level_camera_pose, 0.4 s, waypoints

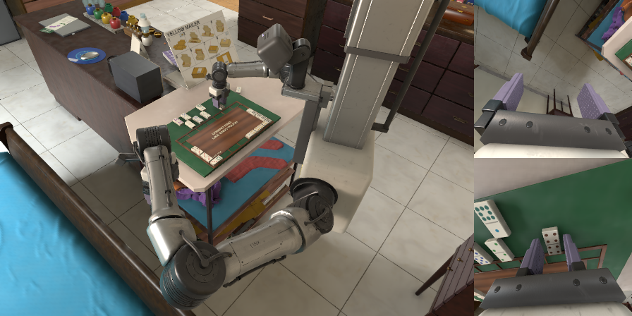R -53 973 1320, 0 100 0, 68 0 73, 36. L -179 707 565, 0 100 0, 32 0 95, 94. Base. Camera 1010, 2 72 70, 100 -3 0
R487743580500600500568500573036 L455677391500600500532500595094 B500500500

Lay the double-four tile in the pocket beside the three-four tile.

R487745580500600500568500573020
